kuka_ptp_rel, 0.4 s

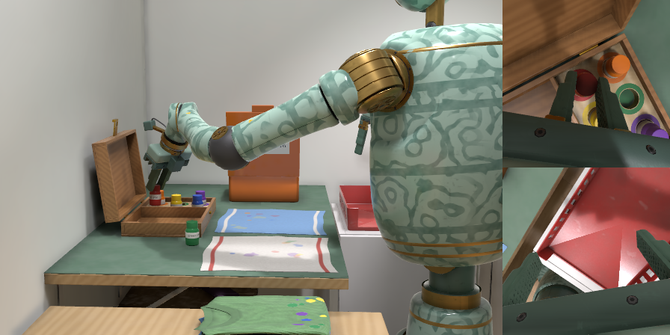R joints 60 63 -49 134 113 -123 105, 402 -275 155, 25 0 -97, -1 -100 0, 110. L joints 64 27 -46 68 63 -87 52, 693 266 84, 53 2 -85, 1 -100 -2, 23. Torso joints 340. Base. Camera -691 1351 399, 69 -71 -15, -72 -69 0

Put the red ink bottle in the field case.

L: PTP_REL {A1 -1.73, A2 -0.16, A3 -0.53, A4 -0.84, A5 -2.17, A6 3.43, A7 -1.56}
L: GRIP(0.1)
